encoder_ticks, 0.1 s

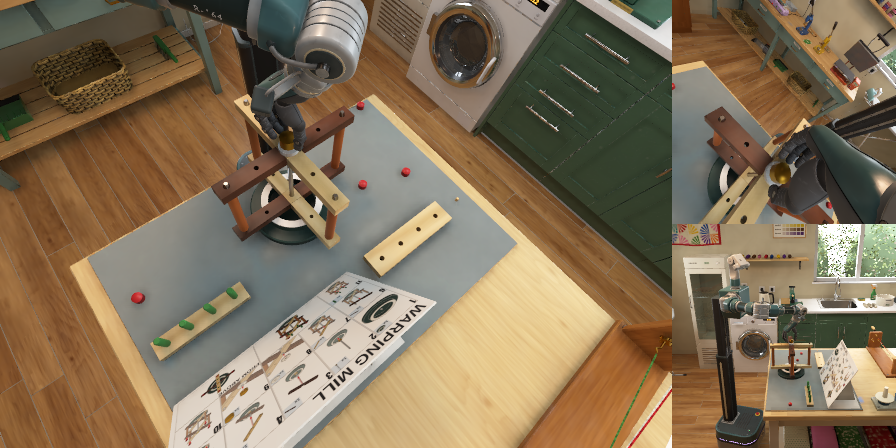R joints 95 31 -103 87 107 -104 -152, 506 -121 274, 15 8 -98, -87 -46 -17, 38, tips 15 20 124, 21 73 125, 4 73 125, -12 74 122, -27 76 110. Torso joints 899. Base. Camera 861 -227 726, -35 24 -91, 41 91 9
3128,2396,876,3040,3267,867,319,38,15,20,124,21,73,125,4,73,125,-12,74,122,-27,76,110,899,0,0,2048

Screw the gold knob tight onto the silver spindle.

3128,2395,876,3038,3267,867,321,29,15,26,124,21,69,125,4,68,125,-12,69,122,-27,73,110,899,0,0,2048
